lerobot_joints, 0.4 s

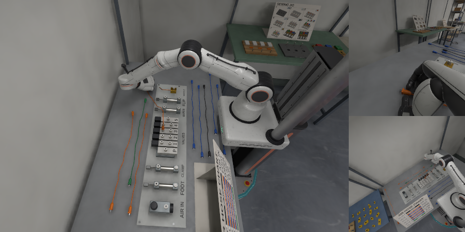R joints 10 67 65 -73 87 154, 677 -320 -1, 25 -49 -84, -89 -46 0, 9, tips 24 43 154, 25 86 157, 9 62 105, -14 57 94, -30 56 84. Torso joints 558. Base. Camera 460 617 903, -2 -60 -80, -100 -5 6
{"j1.pos": 10.2, "j2.pos": 66.9, "j3.pos": 64.9, "j4.pos": -73.4, "j5.pos": 87.3, "j6.pos": 153.6, "grip.pos": 7, "thumb_x.pos": 24.5, "thumb_y.pos": 43.3, "thumb_z.pos": 154.4, "index_x.pos": 25.0, "index_y.pos": 86.2, "index_z.pos": 156.7, "middle_x.pos": 8.9, "middle_y.pos": 61.9, "middle_z.pos": 104.9, "ring_x.pos": -14.0, "ring_y.pos": 56.9, "ring_z.pos": 93.8, "little_x.pos": -30.5, "little_y.pos": 55.7, "little_z.pos": 84.1, "t1.pos": 558.2, "forward.pos": 0.0, "left.pos": 0.0, "turn_left.pos": 0.0}

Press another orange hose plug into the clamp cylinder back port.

{"j1.pos": 10.2, "j2.pos": 67.0, "j3.pos": 64.8, "j4.pos": -73.4, "j5.pos": 87.3, "j6.pos": 153.5, "grip.pos": 1, "thumb_x.pos": 24.2, "thumb_y.pos": 48.8, "thumb_z.pos": 154.3, "index_x.pos": 25.8, "index_y.pos": 78.2, "index_z.pos": 156.8, "middle_x.pos": 8.8, "middle_y.pos": 62.1, "middle_z.pos": 105.1, "ring_x.pos": -14.1, "ring_y.pos": 56.9, "ring_z.pos": 93.2, "little_x.pos": -30.2, "little_y.pos": 55.7, "little_z.pos": 84.1, "t1.pos": 558.1, "forward.pos": 0.0, "left.pos": 0.0, "turn_left.pos": 0.0}
